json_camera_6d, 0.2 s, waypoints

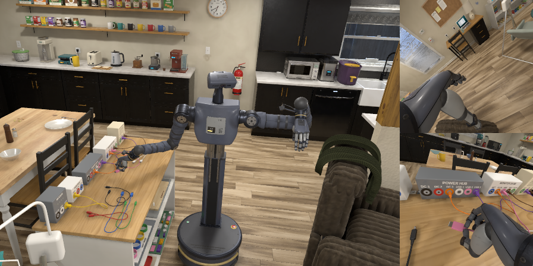R -556 264 2118, -31 94 13, -74 -33 59, 0, tips 18 36 106, 20 53 108, 6 44 68, -10 41 60, -21 40 55. L 518 58 1660, -4 91 42, 12 -41 90, 96, tips 15 12 123, 21 -106 124, 4 -106 125, -13 -107 122, -28 -104 102. Base. Camera 1198, 4 -91 -42
{"right": {"position": [-0.556, 0.264, 2.118], "rotation": [-0.593, -0.088, -0.801, -0.742, -0.326, 0.585], "gripper": 0.000, "thumb": [0.018, 0.036, 0.106], "index": [0.020, 0.053, 0.108], "middle": [0.006, 0.044, 0.068], "ring": [-0.010, 0.041, 0.060], "little": [-0.021, 0.040, 0.055]}, "left": {"position": [0.518, 0.058, 1.660], "rotation": [-0.992, -0.084, 0.095, 0.122, -0.410, 0.904], "gripper": 0.096, "thumb": [0.015, 0.012, 0.123], "index": [0.021, -0.106, 0.124], "middle": [0.004, -0.106, 0.125], "ring": [-0.013, -0.107, 0.122], "little": [-0.028, -0.104, 0.102]}, "base": [0.000, 0.000, 0.000]}

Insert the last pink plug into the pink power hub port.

{"right": {"position": [-0.567, 0.255, 2.133], "rotation": [-0.730, -0.158, -0.665, -0.573, -0.391, 0.721], "gripper": 0.000, "thumb": [0.018, 0.039, 0.105], "index": [0.020, 0.050, 0.107], "middle": [0.006, 0.044, 0.067], "ring": [-0.010, 0.042, 0.059], "little": [-0.021, 0.040, 0.055]}, "left": {"position": [0.517, 0.058, 1.660], "rotation": [-0.992, -0.084, 0.095, 0.122, -0.410, 0.904], "gripper": 0.096, "thumb": [0.015, 0.012, 0.123], "index": [0.021, -0.106, 0.124], "middle": [0.004, -0.106, 0.125], "ring": [-0.013, -0.107, 0.122], "little": [-0.028, -0.104, 0.102]}, "base": [0.000, 0.000, 0.000]}
